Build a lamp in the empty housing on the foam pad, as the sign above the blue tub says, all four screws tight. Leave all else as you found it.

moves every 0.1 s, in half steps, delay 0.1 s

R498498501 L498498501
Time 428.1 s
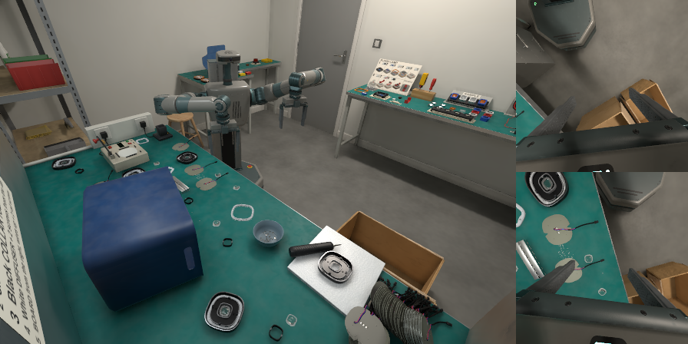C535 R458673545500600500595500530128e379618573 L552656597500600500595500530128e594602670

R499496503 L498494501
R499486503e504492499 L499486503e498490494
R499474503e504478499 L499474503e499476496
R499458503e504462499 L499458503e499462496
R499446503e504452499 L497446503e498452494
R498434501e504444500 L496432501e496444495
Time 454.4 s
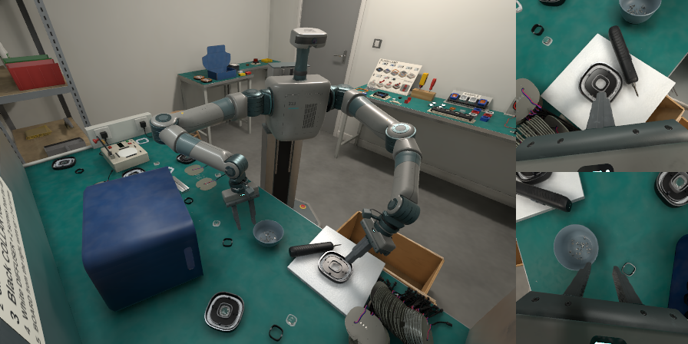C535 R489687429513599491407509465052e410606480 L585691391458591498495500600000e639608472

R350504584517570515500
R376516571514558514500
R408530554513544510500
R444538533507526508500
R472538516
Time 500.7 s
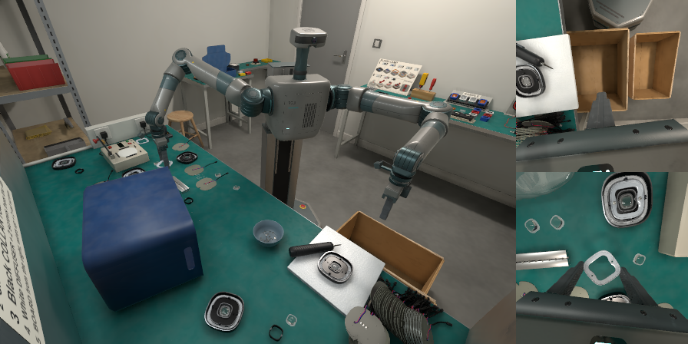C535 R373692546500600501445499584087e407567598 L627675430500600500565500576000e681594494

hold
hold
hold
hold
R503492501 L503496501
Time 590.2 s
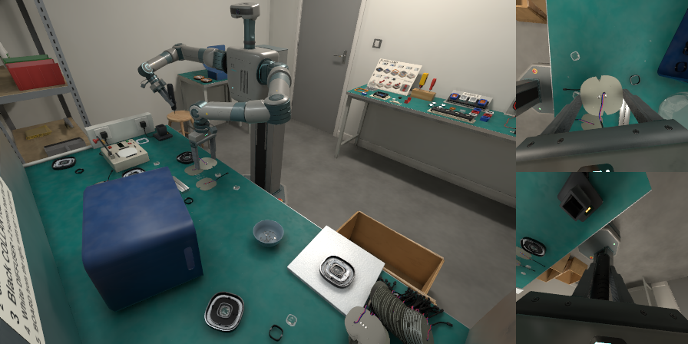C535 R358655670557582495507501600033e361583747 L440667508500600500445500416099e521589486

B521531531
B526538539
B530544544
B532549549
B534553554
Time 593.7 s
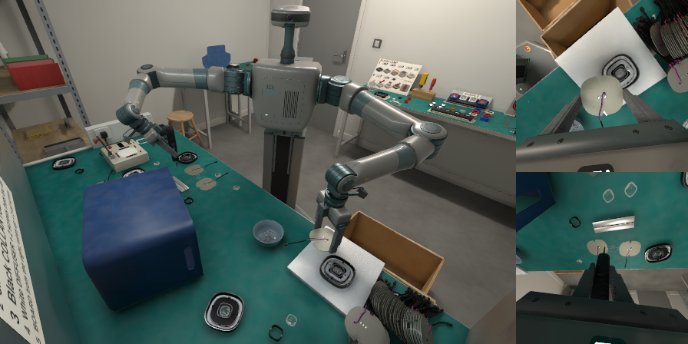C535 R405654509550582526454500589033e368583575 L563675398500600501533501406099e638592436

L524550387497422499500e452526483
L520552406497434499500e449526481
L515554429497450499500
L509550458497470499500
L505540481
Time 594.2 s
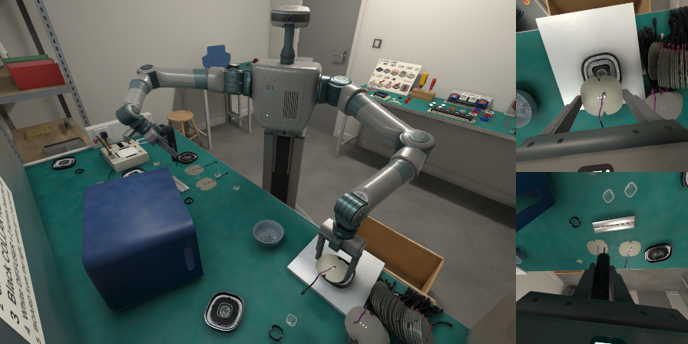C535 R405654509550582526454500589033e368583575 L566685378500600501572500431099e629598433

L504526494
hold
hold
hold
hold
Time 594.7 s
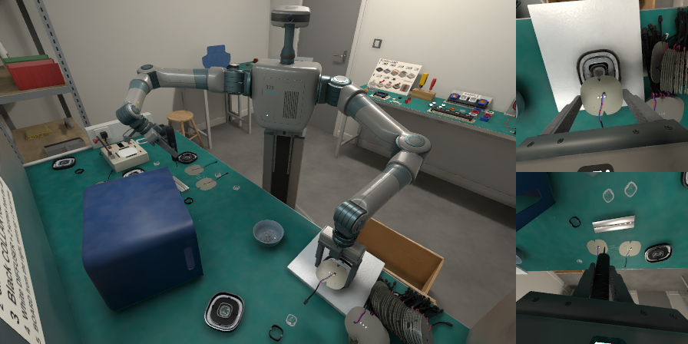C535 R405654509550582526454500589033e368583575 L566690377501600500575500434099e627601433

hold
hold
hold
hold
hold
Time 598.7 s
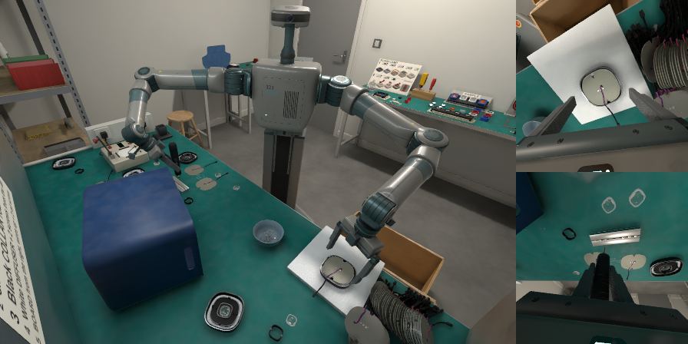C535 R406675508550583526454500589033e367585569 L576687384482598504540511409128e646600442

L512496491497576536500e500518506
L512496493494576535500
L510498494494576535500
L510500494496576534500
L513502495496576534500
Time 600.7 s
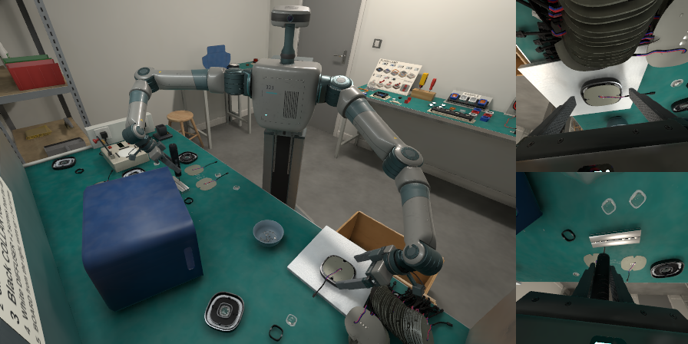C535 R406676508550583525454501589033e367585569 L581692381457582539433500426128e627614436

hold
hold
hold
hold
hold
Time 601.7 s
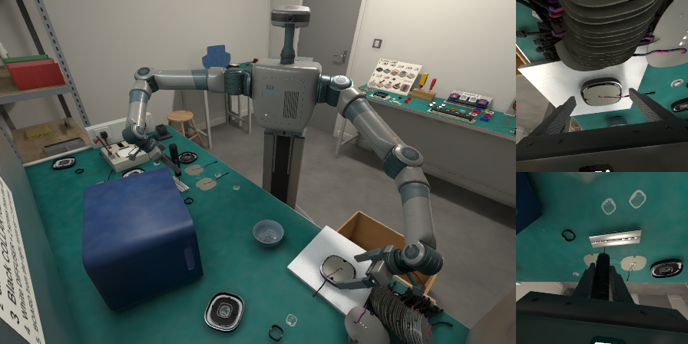C535 R406676508550583525454501589033e367585569 L581692381457582539433500425128e627614436

hold
hold
hold
hold
hold
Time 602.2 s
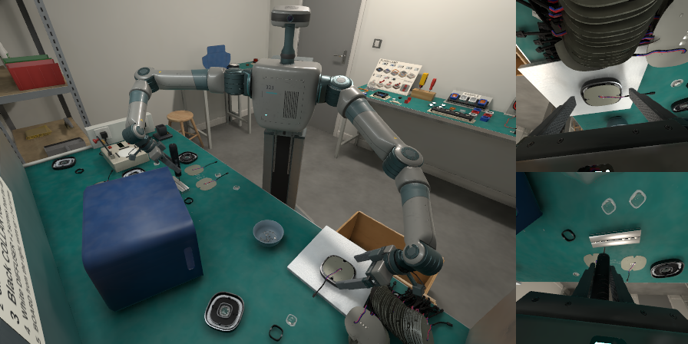C535 R406676508550583525454501589033e367585569 L581692381457582539433500425128e627614436

hold
hold
hold
hold
hold
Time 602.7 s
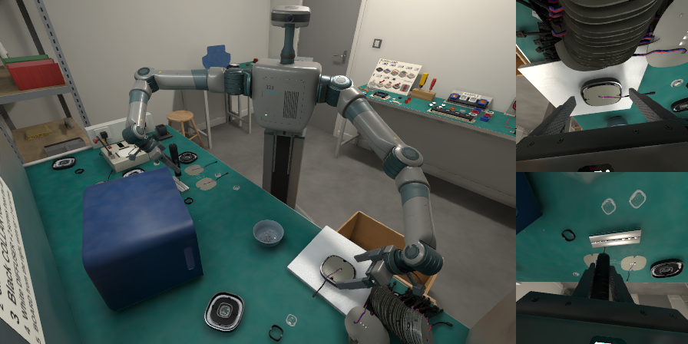C535 R406676508550583525454501589033e367585569 L581692381457582539433500425128e627614436

hold
hold
hold
hold
hold
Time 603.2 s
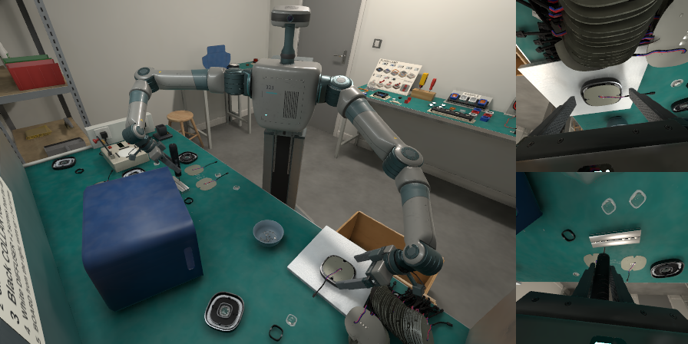C535 R406676508550583525454501589033e367585569 L581692381457582539433500425128e627614436

hold
hold
hold
hold
hold
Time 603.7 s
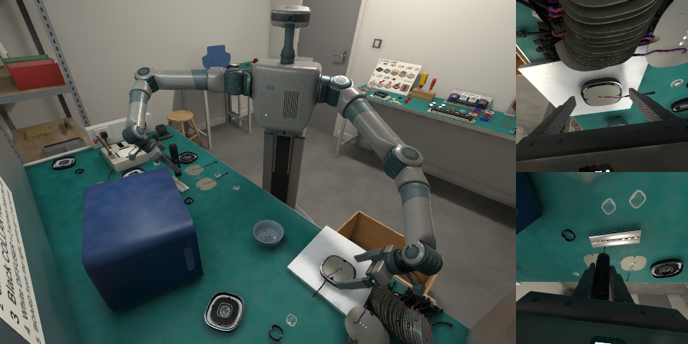C535 R406676508550583525454501589033e367585569 L581692381457582539433500425128e627614436

hold
hold
hold
hold
hold
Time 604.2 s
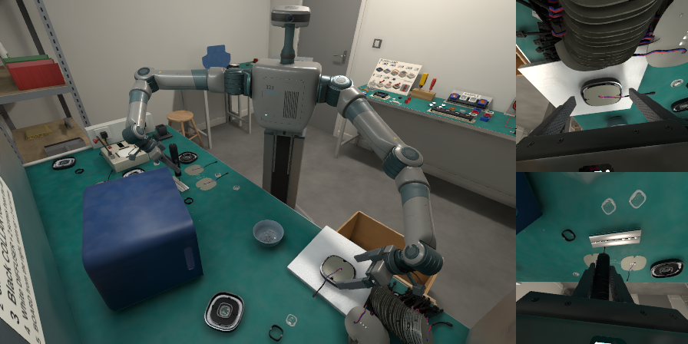C535 R406676508550583525454501589033e367585569 L581692381457582539433500425128e627614436

hold
hold
hold
hold
hold
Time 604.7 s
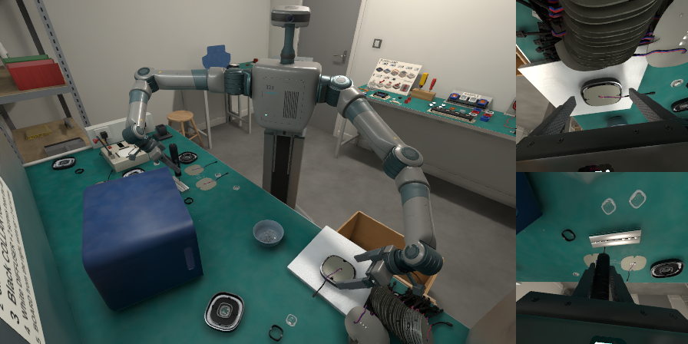C535 R406676508550583525454501589033e367585569 L581692381457582539433500425128e627614436

hold
hold
hold
hold
hold
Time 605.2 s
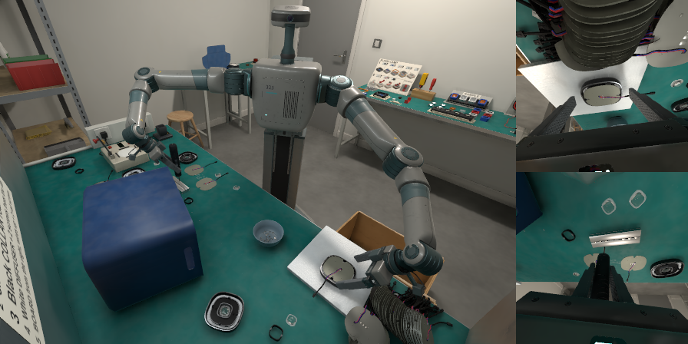C535 R406676508550583525454501589033e367585569 L581692381457582539433500425128e627614436

hold
hold
hold
hold
hold
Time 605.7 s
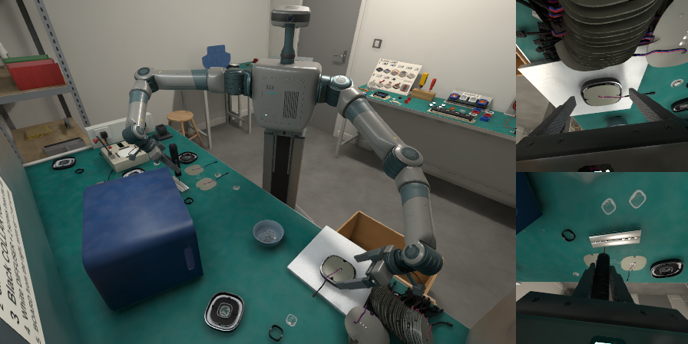C535 R406676508550583525454501589033e367585569 L581692381457582539433500425128e627614436

hold
hold
hold
hold
hold
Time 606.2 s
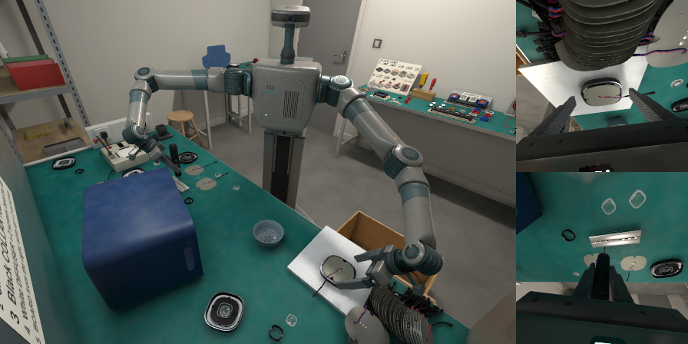C535 R406676508550583525454501589033e367585569 L581692381457582539433500425128e627614436

hold
hold
hold
hold
hold
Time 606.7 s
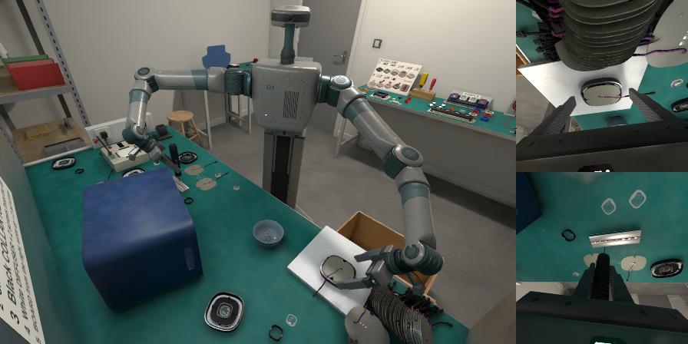C535 R406676508550583525454501589033e367585569 L581692381457582539433500425128e627614436

hold
hold
hold
hold
hold
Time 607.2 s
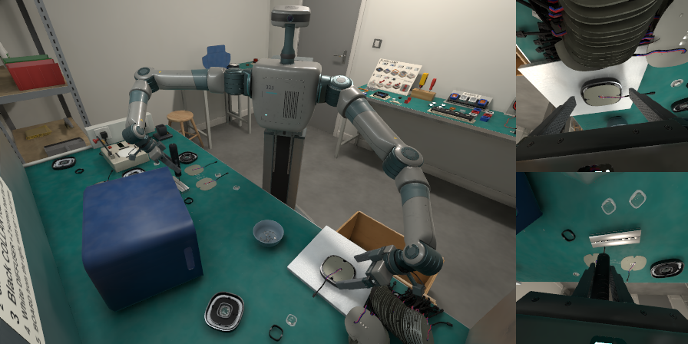C535 R406676508550583525454501589033e367585569 L581692381457582539433500425128e627614436

hold
hold
hold
hold
hold
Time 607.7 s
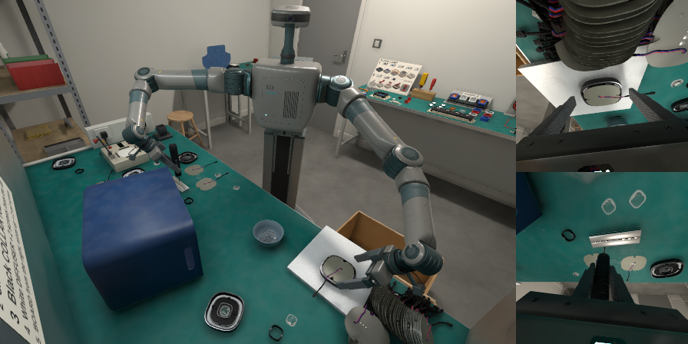C535 R406676508550583525454501589033e367585569 L581692381457582539433500425128e627614436

hold
hold
hold
hold
hold
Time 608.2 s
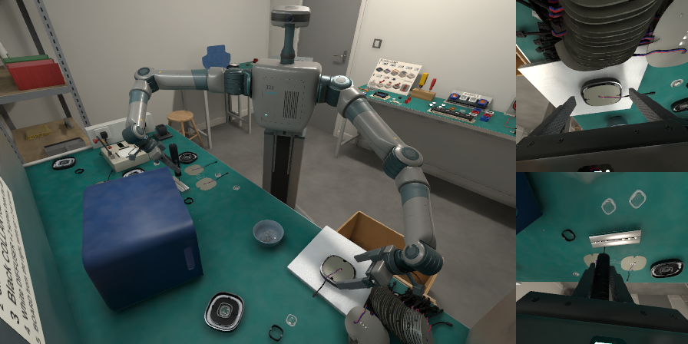C535 R406676508550583525454501589033e367585569 L581692381457582539433500425128e627614436

hold
hold
hold
R503512501 L503518501
R503524501 L504536500498500501500
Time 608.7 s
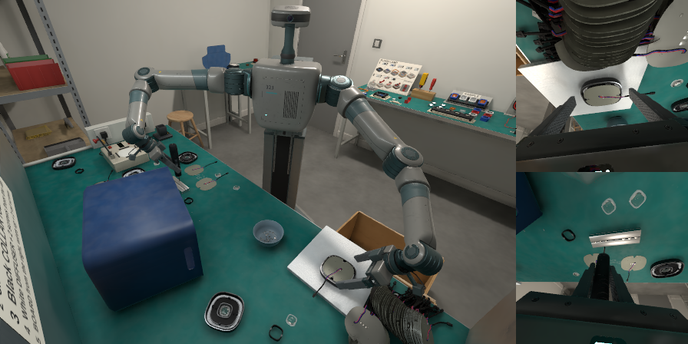C535 R406676508550583525454501589033e367585569 L581692381457582539433500425128e627614436

R501532502 L503544503
R501528502 L503538501
R501520502500500500500 L501522504
R501514504
hold
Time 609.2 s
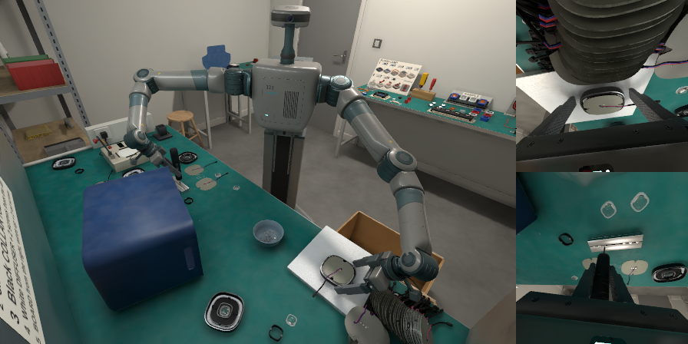C535 R406682508550583526454500589033e367586566 L582699381457582538433500426128e623618436

hold
hold
hold
hold
R501502502
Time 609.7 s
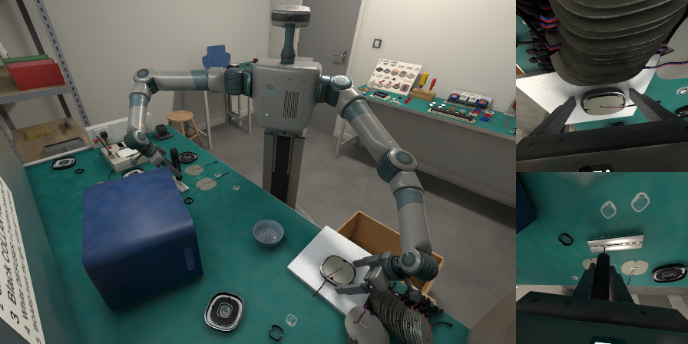C535 R406682508551582526454501589033e367586566 L582700381457582538433500426128e623618436

hold
L498498501
hold
hold
hold
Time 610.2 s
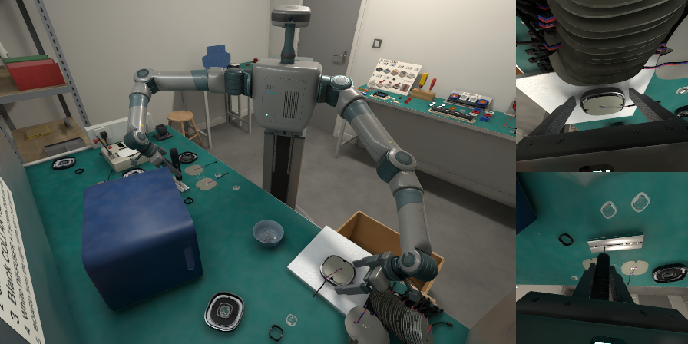C535 R406682508551582526454501589033e367586566 L582700381457582538433500425128e623618436

hold
R501492502 L501496504500500500460
R501480502 L501496504500500500460
R503456501 L501498504500500500460
R507434497 L501498504500500500490
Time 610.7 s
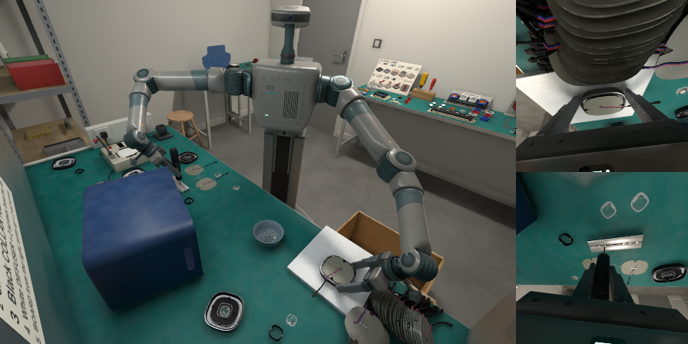C535 R405681508550583526454500589033e367586566 L582700381457582538433500425109e623618436

R529414482502502499500 L503498503500500500490
R557404460502508499500 L501498504500500500490
R586408435502512499500e496478452 L501498502
R606418421500516500500e498472430 Le485498495
R620426411499518498500
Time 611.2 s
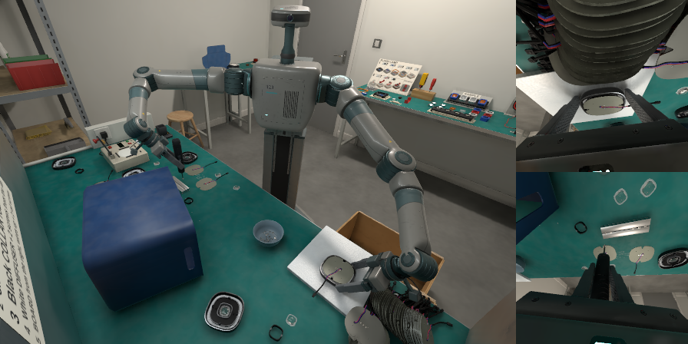C535 R415665501551583524458500591033e367584566 L582700381457582538433500426109e623618436

R623430410499518498500
R625430409499518498500
R625430409499518498500
R626432406499520498500e519462387
R626434406499520498500e526458382
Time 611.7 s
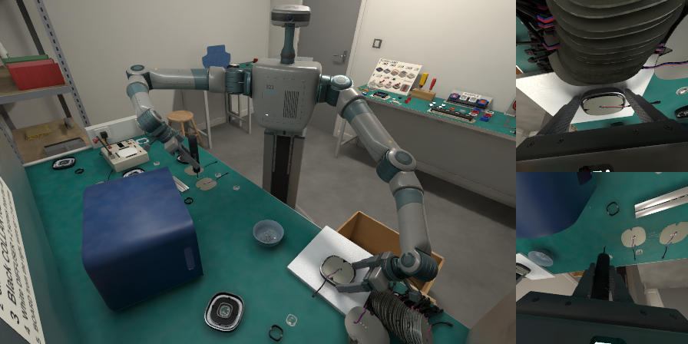C535 R439651482553583518469499595033e367578548 L582700381457582538433500426109e622617435

R628440406499520498500e536456374
R629446403499520498500
R631458402499520498500
R632470400497520499500
R634480399497520499500
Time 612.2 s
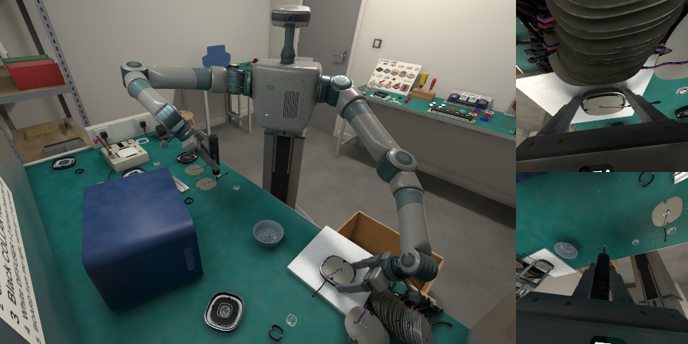C535 R464641462555583511482499598033e374570524 L582700381457582538433500426109e623618436

R636488398497520499500e576476368
R636494398499522498500e586474371
R635498396497522499500
R633498397497522499500
R633498397497520499500
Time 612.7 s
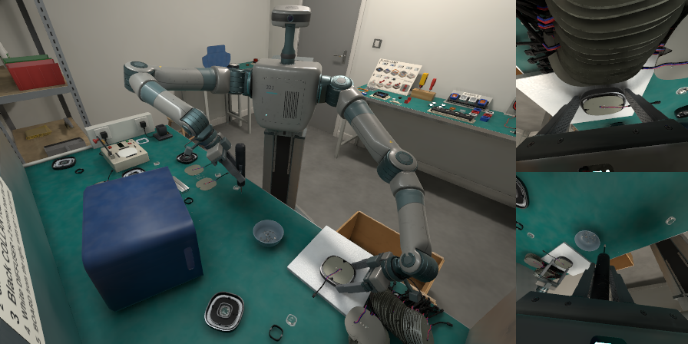C535 R491639442556583503496499600033e389564497 L582700381457582538433500426109e623618436

R633504397497520499500
R631512398497520499500
R631522398497522499500
R628534399497522499500
R627544402497520499500
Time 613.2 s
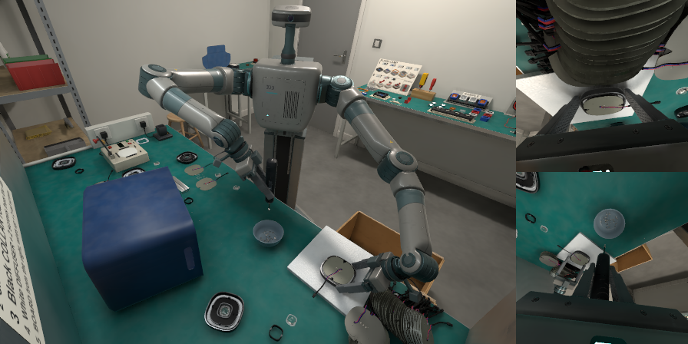C535 R518642421556583495510499599033e412561475 L582700381457582538433500426109e623618436

R623554403497520499500
R621560404497520499500
R619562405497520499500
R619562405496520500500
R619562405496520500500
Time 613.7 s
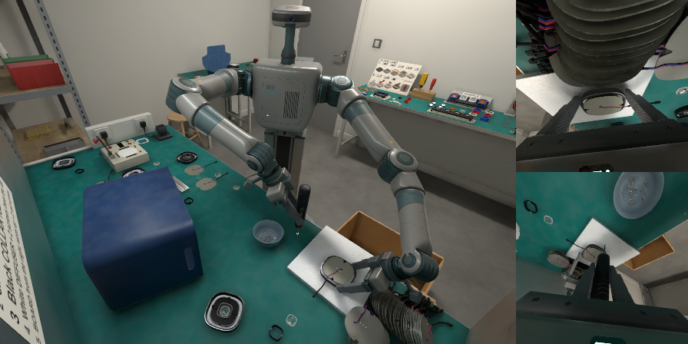C535 R543653401555583488523498597033e439568460 L582700381457582538433500426109e623617436

R619562405496518500500
R614560409497518499500
R601552419497516499500
R582544435497516499500
R552538458
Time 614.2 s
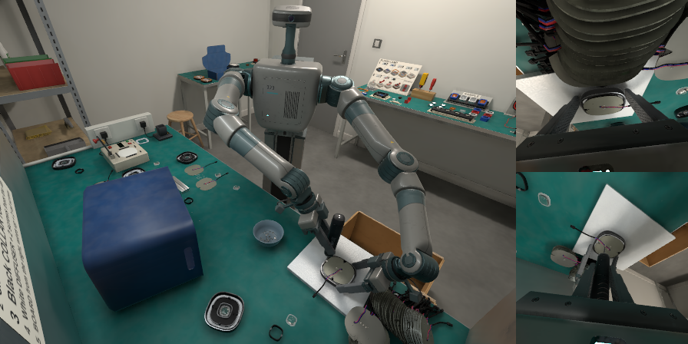C535 R566666383553583482534498594033e470582453 L582700381457582538433500426109e623617436

R527532476
R508522488
hold
R498502501
hold
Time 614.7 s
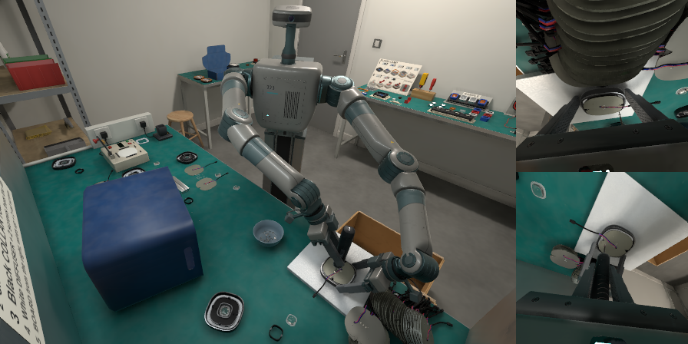C535 R571672378552583479538499593033e482590454 L582700381457582538433500426109e623617436

hold
hold
hold
hold
R495494504
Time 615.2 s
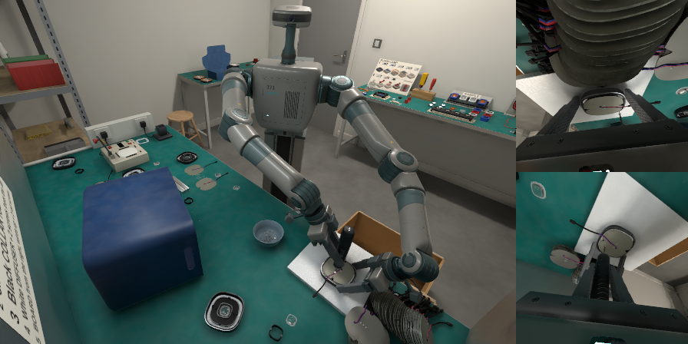C535 R571672378552583479538499593033e482590454 L582700381457582538433500426109e623617436

hold
hold
hold
hold
hold
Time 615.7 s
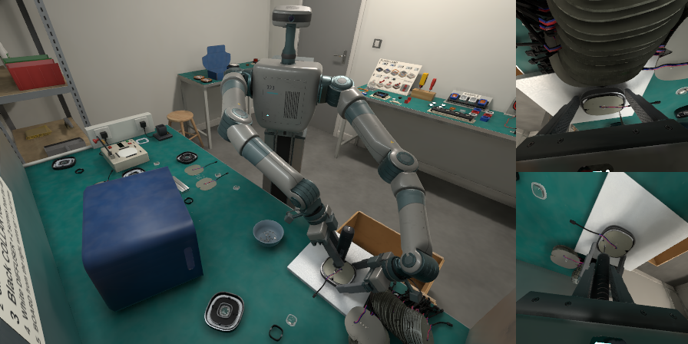C535 R571672378552583479538499593033e481590454 L582700381457582538433500426109e623617436

hold
R497496503
hold
hold
hold
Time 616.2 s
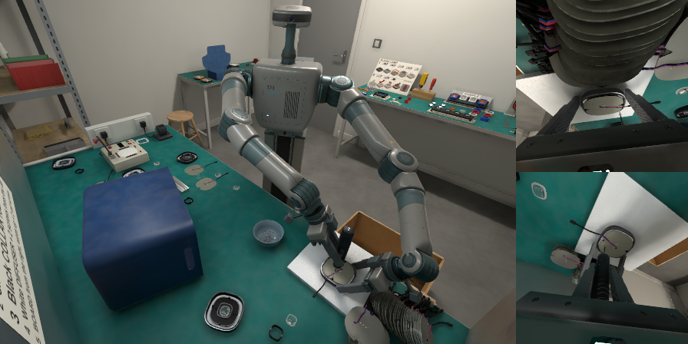C535 R571672378552583479538499593033e481590454 L582700381457582538433500426109e623617436

hold
hold
hold
hold
hold
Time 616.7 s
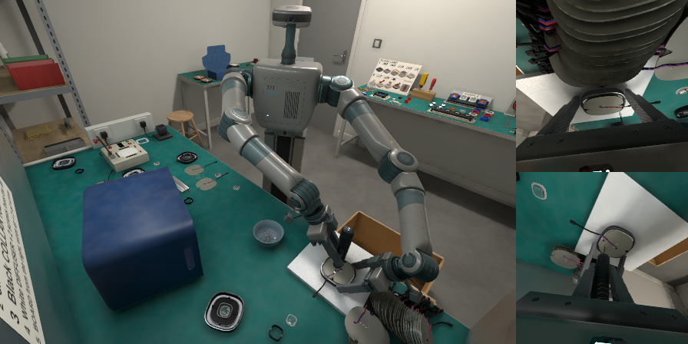C535 R571672378552583479538499593033e481590454 L582700381457582538433500426109e623617436

hold
hold
hold
hold
hold
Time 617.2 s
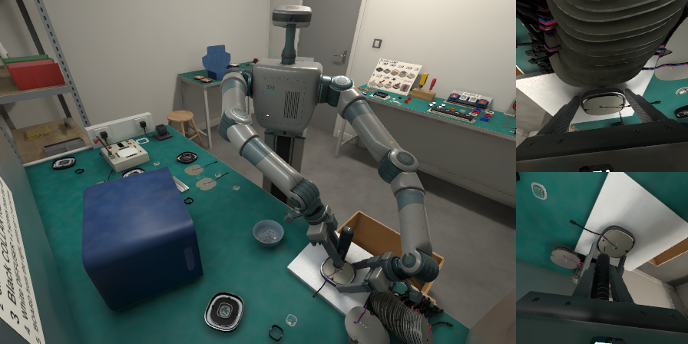C535 R571672378552583479538499593033e481590454 L582700381457582538433500426109e623617436

hold
hold
hold
hold
hold
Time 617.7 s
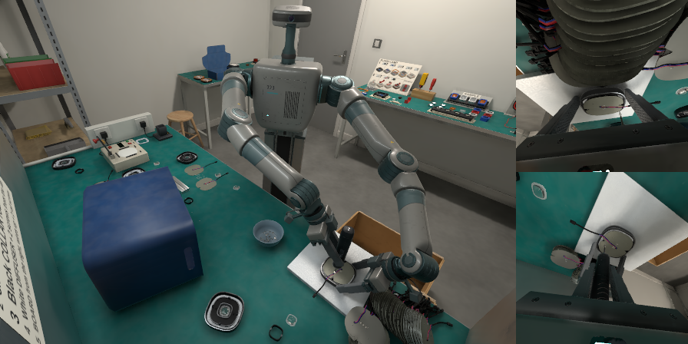C535 R571672378552583479538499593033e481590454 L582700381457582538433500426109e623617436

hold
hold
hold
hold
hold
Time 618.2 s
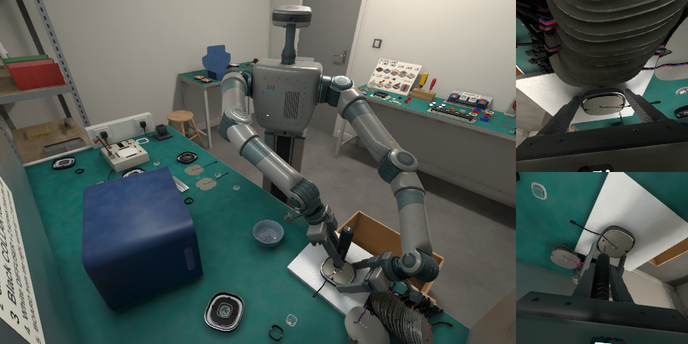C535 R571672378552583479538499593033e481590454 L582700381457582538433500426109e623617436

hold
hold
hold
hold
hold
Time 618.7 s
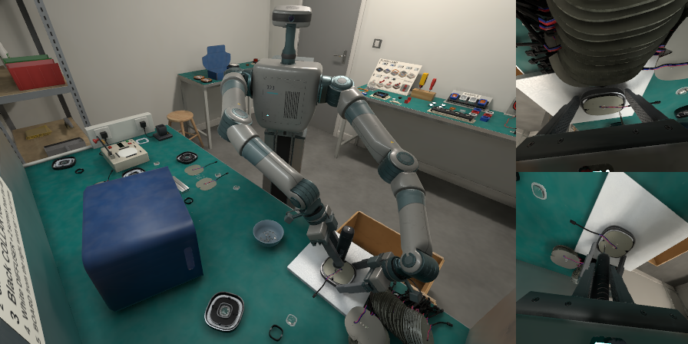C535 R571672378552583479538499593033e481590454 L582700381457582538433500426109e623617436

hold
hold
hold
hold
hold
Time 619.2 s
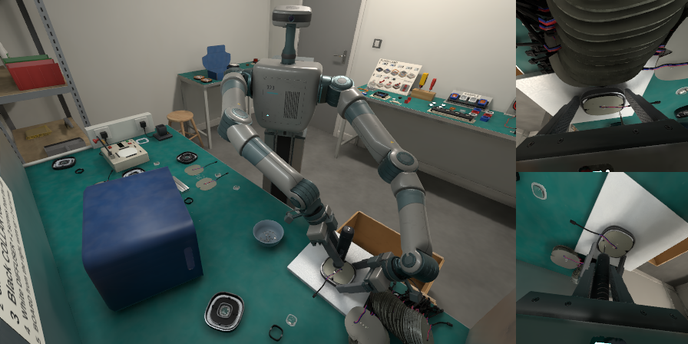C535 R571672378552583479538499593033e481590454 L582700381457582538433500426109e623617436

hold
hold
hold
hold
hold
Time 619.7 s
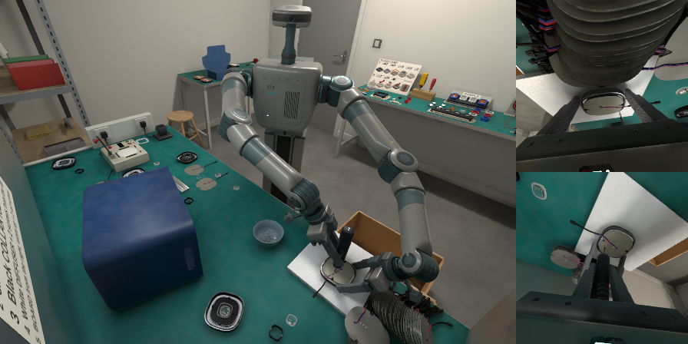C535 R571672378552583479538499593033e481590454 L582700381457582538433500426109e623617436

hold
hold
hold
hold
R496506500
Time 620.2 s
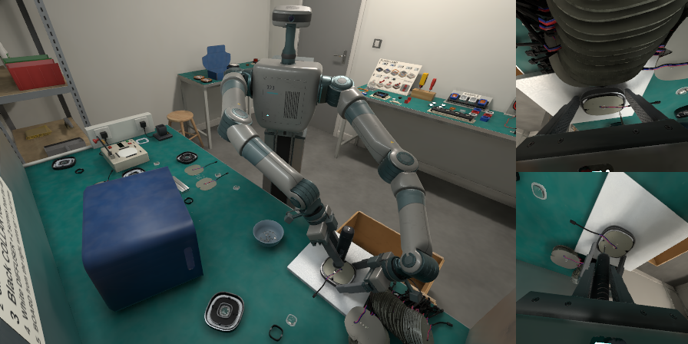C535 R571672378552583479538499593033e481590454 L582700381457582538433500426109e623617436

R495516498
R495522498
R496520501
R497516503
R497510503
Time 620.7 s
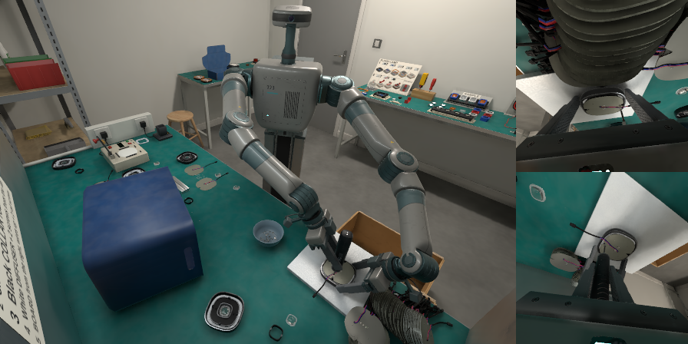C535 R570675377552583479538499593033e482593454 L582700381457582538433500426109e623617436

hold
R499502503
hold
hold
R497502503
